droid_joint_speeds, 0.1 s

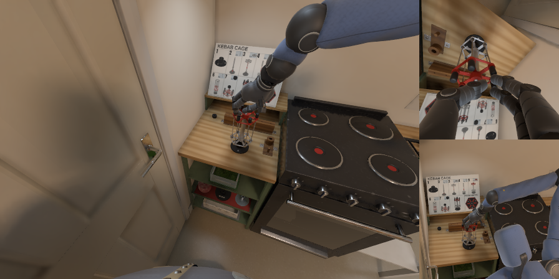R joints 125 36 -116 126 -53 -5 79, 713 -48 261, 42 27 -87, -23 95 19, 4, tips 0 -15 176, 15 12 175, -15 13 178. Torso joints 658. Base. Camera 133 7 656, 69 10 -71, 15 -99 0

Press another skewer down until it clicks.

[0.17, -0.02, -0.03, -0.05, 0.02, 0.17, 0.01, 0.96, 0.000, 0.000, 0.000, 0.000, 0.009, 0.017, 0.000, 0.000, 0.000, 0.013, 0.000, 0.000, 0.00]
